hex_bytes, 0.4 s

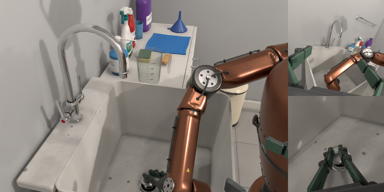R 22 855 629, -50 57 65, 80 0 61, 19. L 198 396 325, -68 7 73, 73 2 68, 138. Camera 929, 0 60 80, 100 0 0

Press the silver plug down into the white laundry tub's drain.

7A680F843800800800FFF800800800800800800000
